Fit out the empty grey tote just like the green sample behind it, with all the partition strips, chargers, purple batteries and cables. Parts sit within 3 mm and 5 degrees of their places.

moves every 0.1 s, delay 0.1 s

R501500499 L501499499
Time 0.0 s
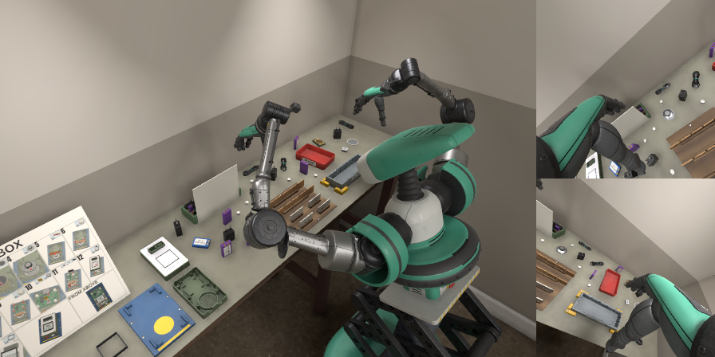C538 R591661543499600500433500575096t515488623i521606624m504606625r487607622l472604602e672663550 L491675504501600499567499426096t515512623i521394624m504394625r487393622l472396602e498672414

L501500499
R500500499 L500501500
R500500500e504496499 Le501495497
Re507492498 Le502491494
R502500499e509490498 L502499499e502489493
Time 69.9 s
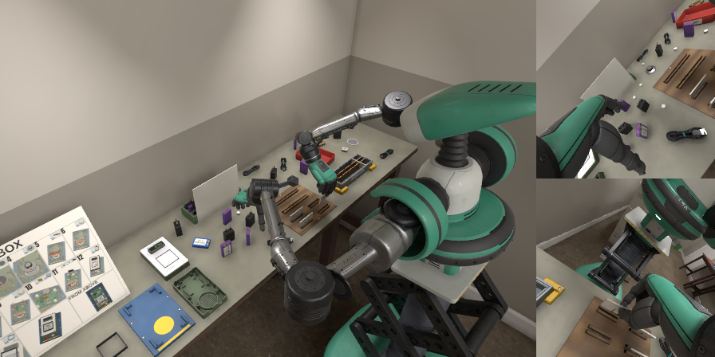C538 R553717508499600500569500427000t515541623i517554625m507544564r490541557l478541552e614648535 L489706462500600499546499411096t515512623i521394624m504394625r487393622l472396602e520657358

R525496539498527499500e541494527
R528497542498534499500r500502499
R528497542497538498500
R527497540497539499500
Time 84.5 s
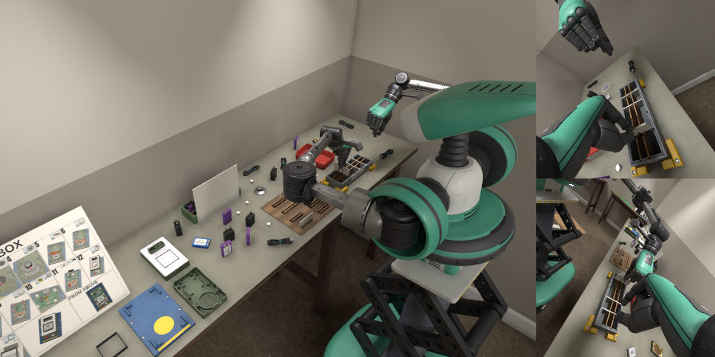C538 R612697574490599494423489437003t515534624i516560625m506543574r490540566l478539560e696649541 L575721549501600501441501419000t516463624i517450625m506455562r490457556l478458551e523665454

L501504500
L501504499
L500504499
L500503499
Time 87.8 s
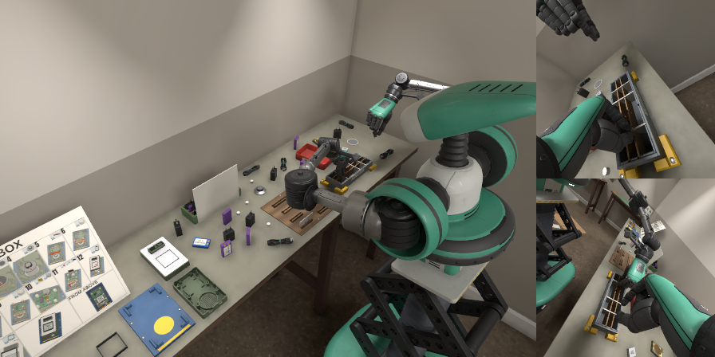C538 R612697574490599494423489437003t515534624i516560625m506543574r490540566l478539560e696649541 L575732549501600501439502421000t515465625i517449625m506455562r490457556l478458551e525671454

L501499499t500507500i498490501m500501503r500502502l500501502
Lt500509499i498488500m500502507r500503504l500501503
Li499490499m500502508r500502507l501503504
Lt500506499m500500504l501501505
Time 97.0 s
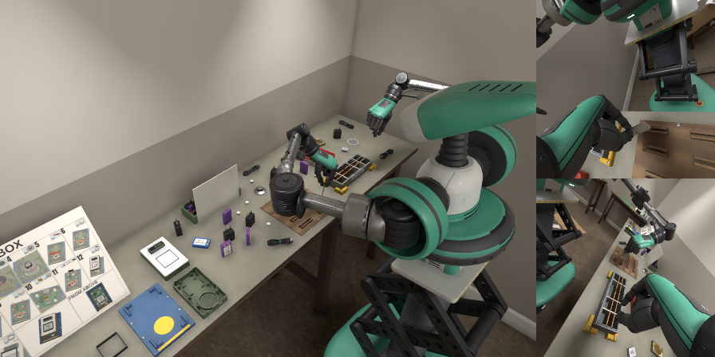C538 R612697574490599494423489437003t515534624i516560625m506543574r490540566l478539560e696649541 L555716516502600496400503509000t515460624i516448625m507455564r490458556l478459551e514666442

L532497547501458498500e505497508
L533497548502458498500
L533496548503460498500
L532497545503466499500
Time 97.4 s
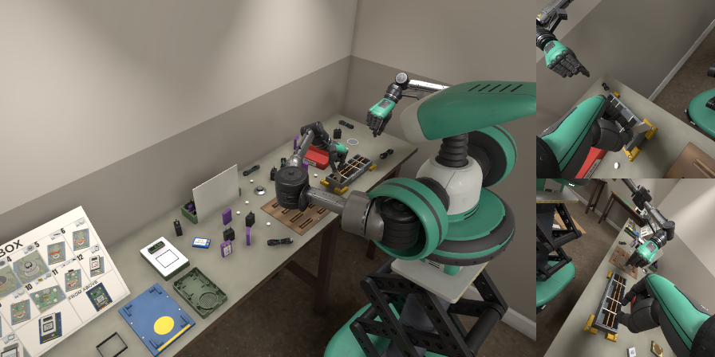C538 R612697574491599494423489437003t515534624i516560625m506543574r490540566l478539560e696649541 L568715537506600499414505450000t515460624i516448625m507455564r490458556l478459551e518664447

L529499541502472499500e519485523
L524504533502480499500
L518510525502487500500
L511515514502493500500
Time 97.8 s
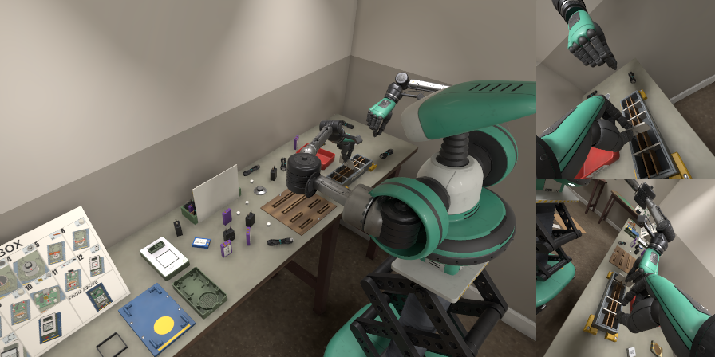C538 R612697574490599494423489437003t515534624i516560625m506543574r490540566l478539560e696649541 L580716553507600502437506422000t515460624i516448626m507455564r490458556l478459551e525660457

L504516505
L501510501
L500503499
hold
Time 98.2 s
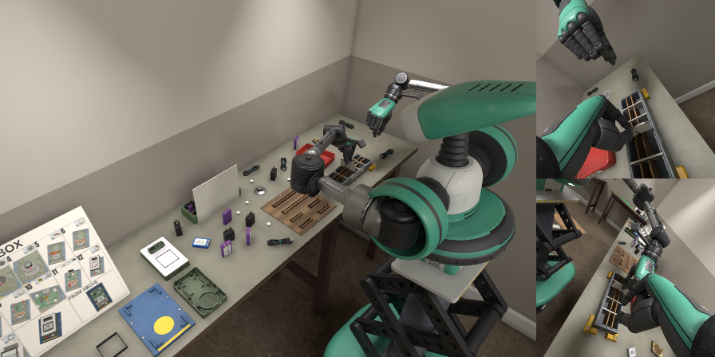C538 R612697574490599494423489437003t515534624i516560625m506543574r490540566l478539560e696649541 L582721556507600504440507420000t515460624i516448626m507455564r490458556l478459551e529662460

hold
hold
L500501499
L500502499501500500500
L500503499
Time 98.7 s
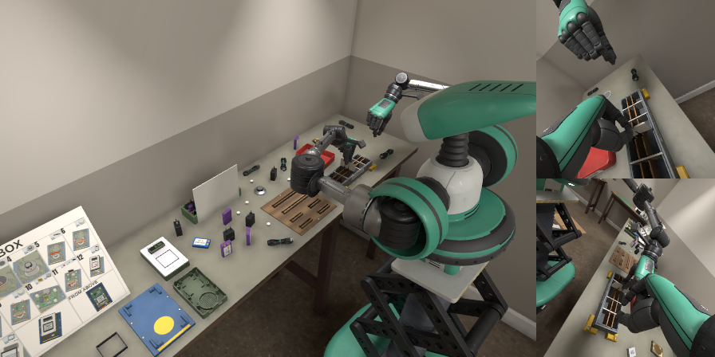C538 R612697574490599494423489437003t515534624i516560625m506543574r490540566l478539560e696649541 L582721556507600504440507420000t515460624i516448626m507455564r490458556l478459551e529662459

L501504499t503489496m500500499r499499499l500499500
L501504499
L501504499
L500504499
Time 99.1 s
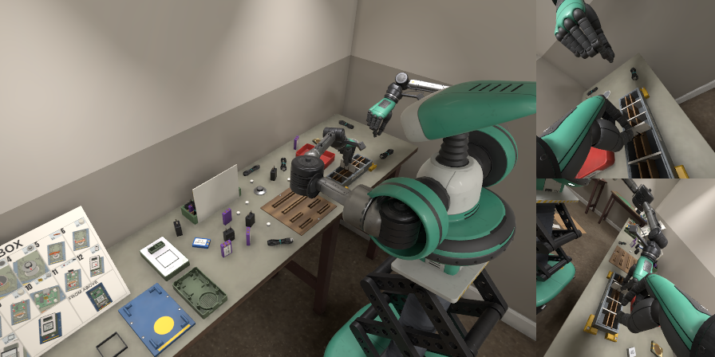C538 R612697574490599494423489437003t515534624i516560625m506543574r490540566l478539560e696649541 L582723556507600505440508420000t515461624i516448625m507455563r490457556l478458551e528664459

L500503499
L500503499
L501503500
L501504500
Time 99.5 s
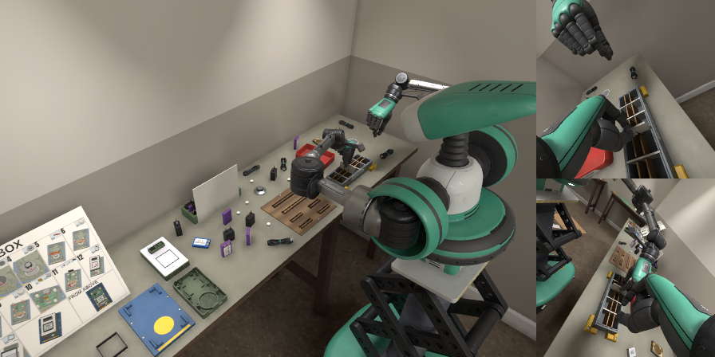C538 R612697574490599494423489437003t515534624i516560625m506543574r490540566l478539560e696649541 L581725556507600505440508420000t515461624i516448625m507455563r490457556l478458551e529665459

L500505499
L500505499
L500505499
L501505499
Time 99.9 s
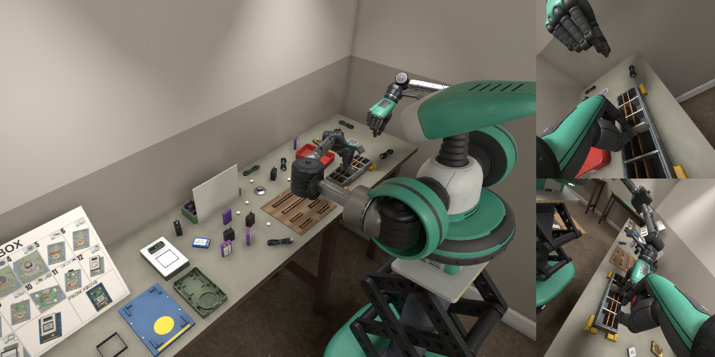C538 R612697574490599494423489437003t515534624i516560625m506543574r490540566l478539560e696649541 L582727556507600505440508420000t515461624i516448625m507455563r490457556l478458551e529666459

L501506499
L500506499e501500501
L500505499
L500504500
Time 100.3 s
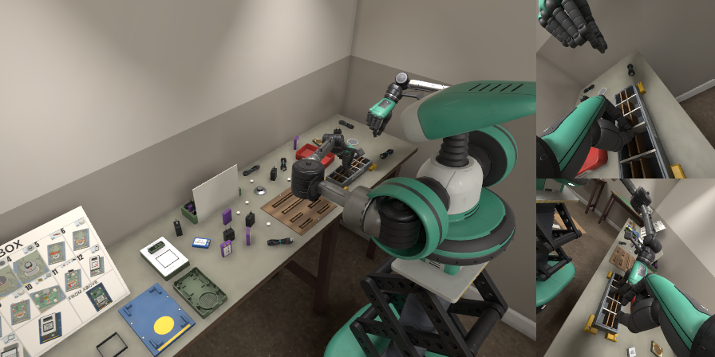C538 R612697574490599494423489437003t515534624i516560625m506543574r490540566l478539560e696649541 L582730555507600505440508420000t515461624i516448626m507455563r490457556l478458551e529666460

L500505499
L501505499
L501505499
hold
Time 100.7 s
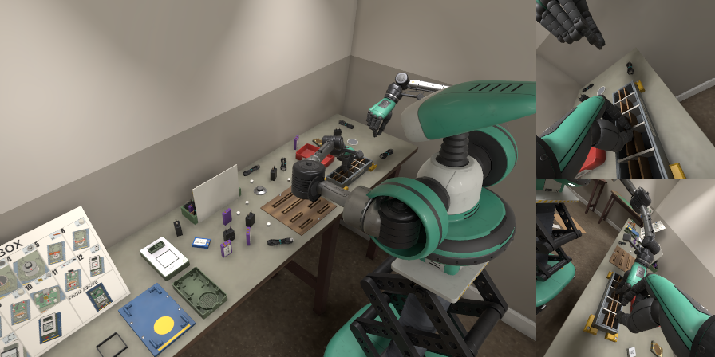C538 R612697574490599494423489437003t515534624i516560625m506543574r490540566l478539560e696649541 L582732556507600505440508420000t515460624i516448626m507455563r490457556l478458551e530667460

hold
Lt502492497i502510496
Lt501497499i501503499
Lt500501500i500499500
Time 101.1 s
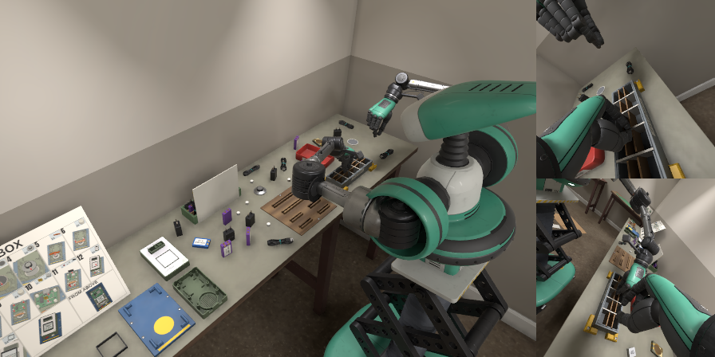C538 R612697574490599494423489437003t515534624i516560625m506543574r490540566l478539560e696649541 L582732556507600505440508420000t515461624i517448626m507455563r490457556l478458551e530668460

L500501499t500501500i499499500
Lt500502500i499498500
Lt500503500i499498500
Lt500505500i499494499m500500502r500501501l500501501
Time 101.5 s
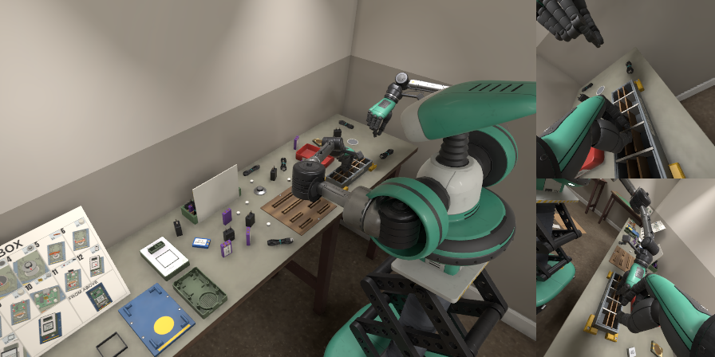C538 R612697574490599494423489437003t515534624i516560625m506543574r490540566l478539560e696649541 L581733556507600505440508420000t514462624i516446626m507455563r490457556l478458551e530668460

Lt500507501i499494500r500501502l500500503
Lt501507501m500501507r500502506l500501504
Lm500501504r500501504l501503504
L501498499t502504500i500499500m500503505r501503505l501502505
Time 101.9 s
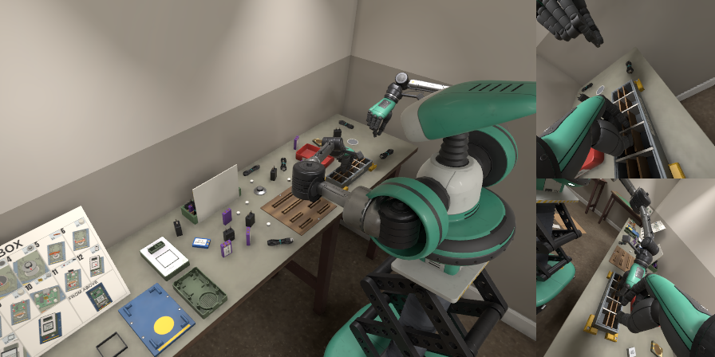C538 R612697574490599494423489437003t515534624i516560625m506543574r490540566l478539560e696649541 L581733556507600505440508420005t514469624i516440626m507456567r490459559l478459554e530668460

L501491499m500501504r500502503l501500503
L501482499r500501503l500499503
L501476499t502501501r500500502l500500502
L501476499t501498501m500499502
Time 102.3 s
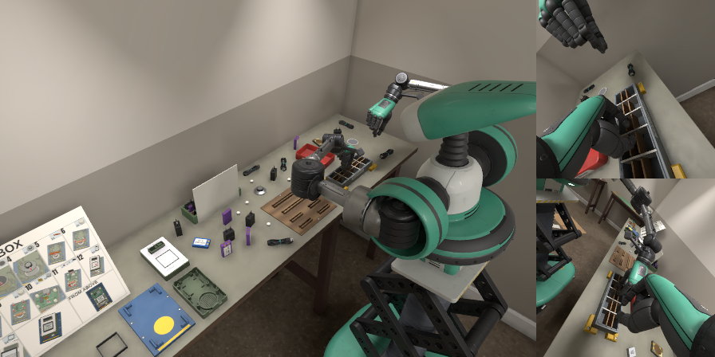C538 R612697574490599494423489437003t515534624i516560625m506543574r490540566l478539560e696649541 L582728556507600505440508420008t516472624i516439625m507458572r490461564l478460558e529666460

L501480499t500496500r500499501
L501485499t499495500r500499501
L500492500r500499501l501500500
L500497500t499498500m499500501
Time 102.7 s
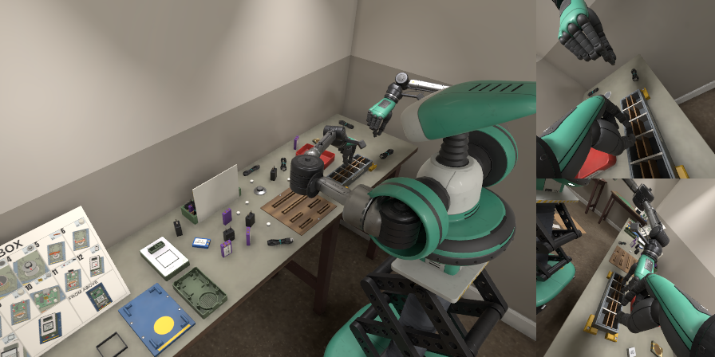C538 R612697574490599494423489437003t515534624i516560625m506543574r490540566l478539560e696649541 L582720555507600505440508420005t516468625i516439625m507457573r490460565l478461559e528662459

Lr500500501
hold
L499498499t500502500i500498500
L493492499500497500500t500508500i499492500e496490497
L483487498500492501500t500509500i499492500e491484493
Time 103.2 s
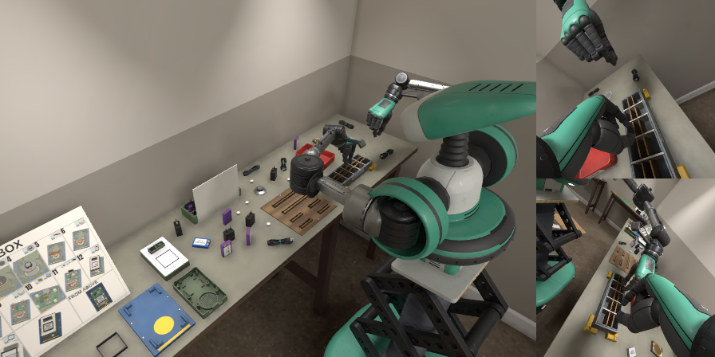C538 R612697574490599494423489437003t515534624i516560625m506543574r490540566l478539560e696649541 L581720556507600505441508420005t515468625i516439625m506457574r490460566l479461559e528662459

L468489498500482501500e487481488
L456496498499472501500
L451498498499464501500
L451500498498460501500i500499500
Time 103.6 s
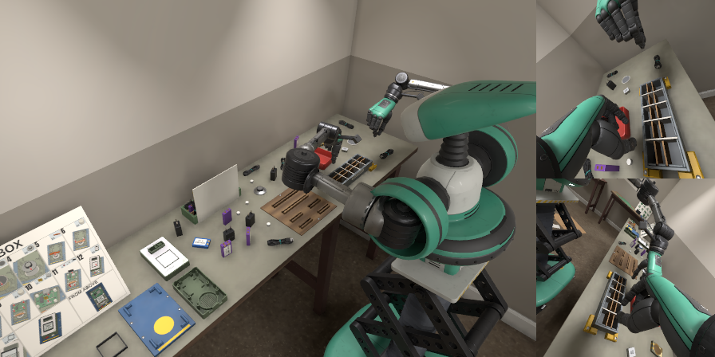C538 R612697574490599494423489437003t515534624i516560625m506543574r490540566l478539560e696649541 L563717555503600505476506403016t515476625i515432625m506457574r490460566l479461559e522651453

L453499499498458501500
L455499499498458501500e503487501
L455499499499458501500e506490505
L455499499499458501500e509496510
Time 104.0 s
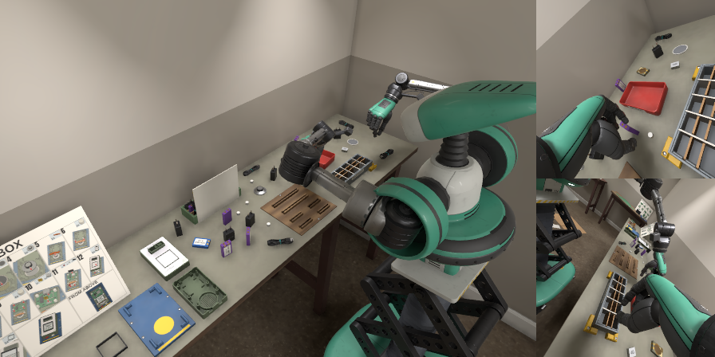C538 R612697574490599494423489437003t515534624i516560625m506543574r490540566l478539560e696649541 L542716555499600504537504407017t515476625i515431625m506457574r490460566l479461559e522646453

L455499499498458500500e512500513
L454500499498458500500e515504516
L453500498498461500500e516507517
L455501498498466499500
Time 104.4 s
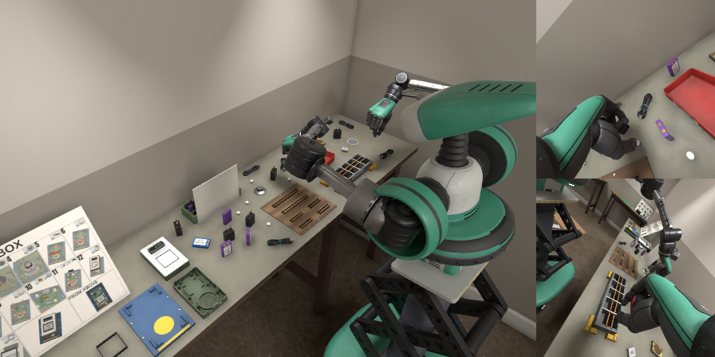C538 R612697574490599494423489437003t515534624i516560625m506543574r490540566l478539560e696649541 L524716555498600501580502439017t515476625i515431625m506457574r490460566l479461559e526646456

L460502498499473499500
L467506498499480500500
L479510498499489501500
L492513499500496500500
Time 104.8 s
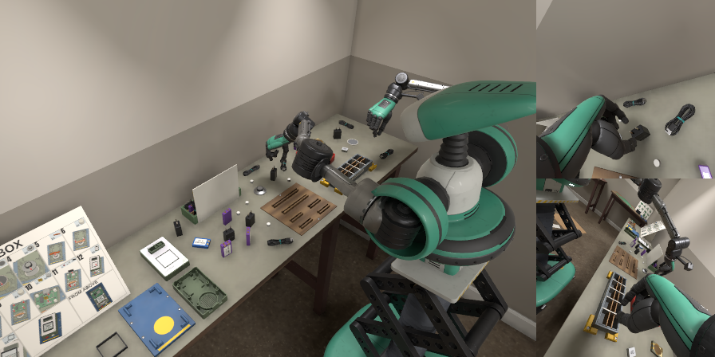C538 R612697574490599494423489437003t515534624i516560625m506543574r490540566l478539560e696649541 L508718555499600500596500472017t515476625i515431625m506457574r490460566l479461559e532651462

L499510499500499500500
hold
hold
hold
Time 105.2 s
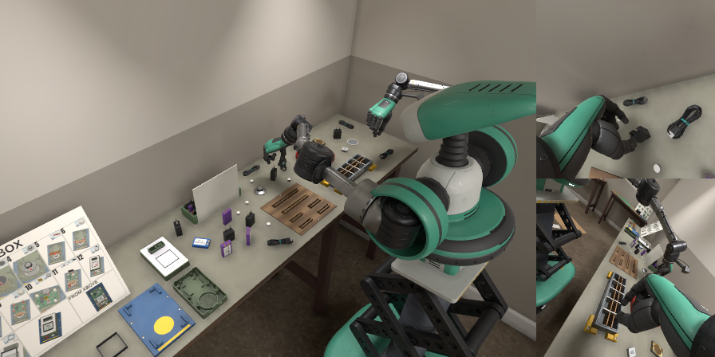C538 R612697574490599494423489437003t515534624i516560625m506543574r490540566l478539560e696649541 L507721554499600499596500473017t515476625i515431625m506457574r490460566l479461559e533654464

L501503500
L500508500
L500512499
L500513499
L501513499
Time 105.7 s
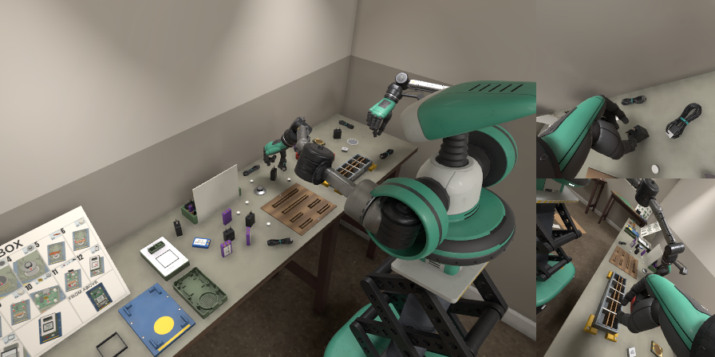C538 R612697574490599494423489437003t515534624i516560625m506543574r490540566l478539560e696649541 L507725555499600499596500473017t515476625i515431625m506457574r490460566l479461559e534657464

L501511499
L500507499
L500505499500499500500
L501503499
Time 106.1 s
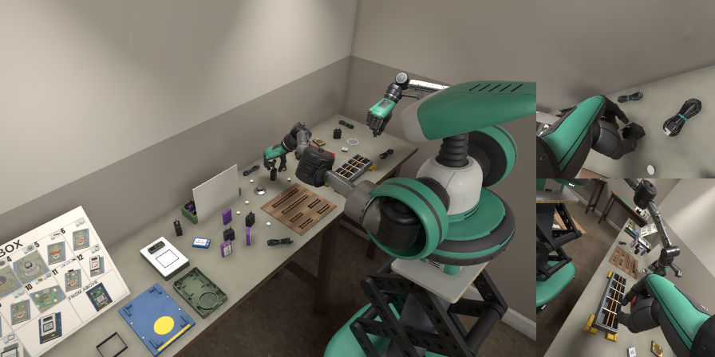C538 R612697574490599494423489437003t515534624i516560625m506543574r490540566l478539560e696649541 L507729555499600499596500473017t515476625i515431625m506457574r490460566l479461559e534659464

hold
hold
hold
Lt500494500i500505500
hold
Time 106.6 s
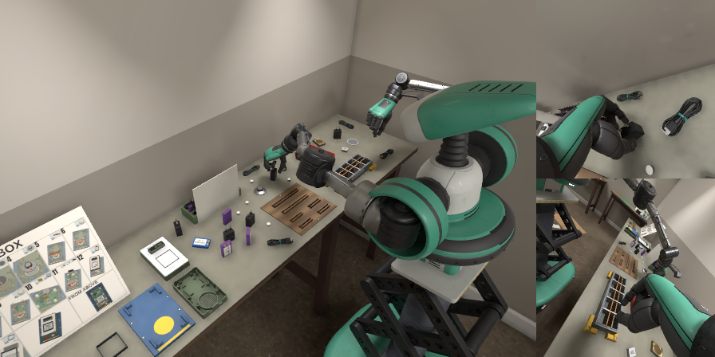C538 R612697574490599494423489437003t515534624i516560625m506543574r490540566l478539560e696649541 L507730555499600499597500474016t515475625i515432626m506457574r490460566l479461559e535660465

L500499499t500494500i500505500
Lt500495500i500506500
Lt500495500i500506500
Lt500499499i500502499
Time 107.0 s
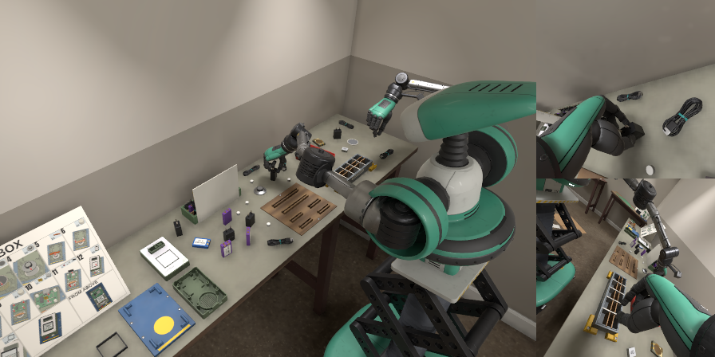C538 R612697574490599494423489437003t515534624i516560625m506543574r490540566l478539560e696649541 L507730555499600499597500474007t515469625i515437626m506457574r490460566l479461559e535660465

Lt501493497i501507497m500500499r500500499l500500499
Lt501486495i502513495m500500497r500500497l500500497
Lt502481494i503516494
Lm500500497r500500497
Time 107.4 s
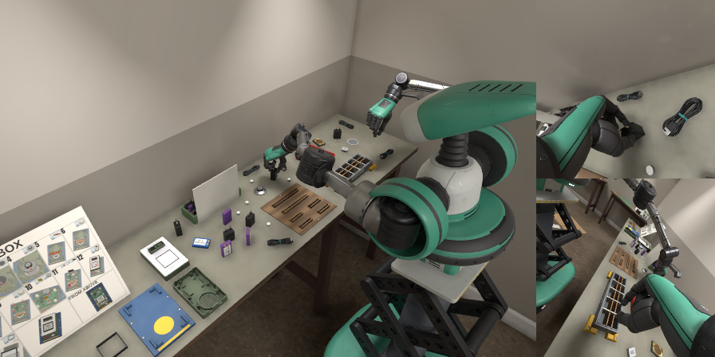C538 R612697574490599494423489437003t515534624i516560625m506543574r490540566l478539560e696649541 L507730554499600499597500474006t515469624i515438625m506457573r490460564l479461558e535660465

L501496499t502483495m500500497r500500497l501499498
L501491499i502516495m500500497r500500497l501499498
L501487499m500500497r500500497l501499498
L500484499m500500497r500500497l500500498
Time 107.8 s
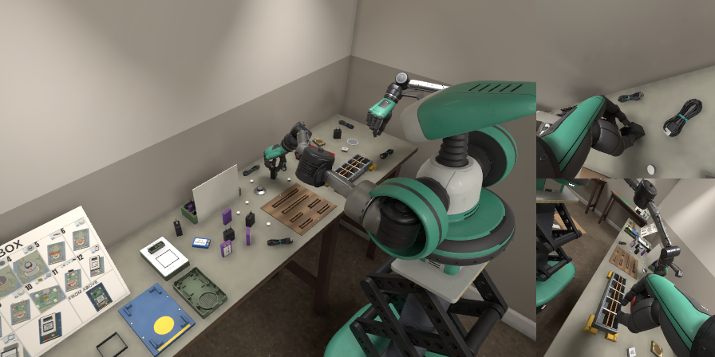C538 R612697574490599494423489437003t515534624i516560625m506543574r490540566l478539560e696649541 L507728555499600499597500474006t515468624i516438625m506456569r490460561l479460555e534659464

L500483499
L500485499m500500497r500499498l500500498
L501488499
L501490499m500500497r499499498l500499498
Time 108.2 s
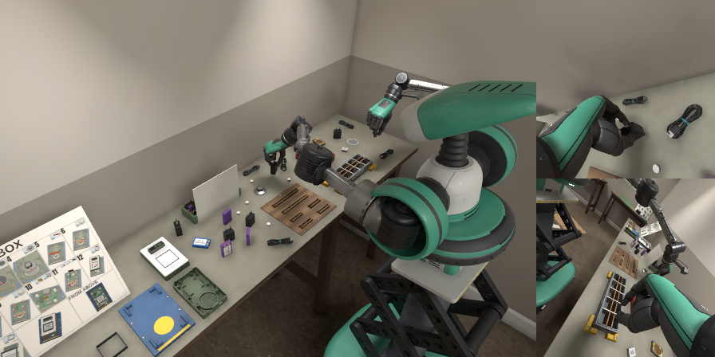C538 R612697574490599494423489437003t515534624i516560625m506543574r490540566l478539560e696649541 L507722554499600499597500474006t515468624i516438625m506456566r491460558l479460553e533656464

L501493499
hold
Lm500499499r500498499l500499499
L500499500
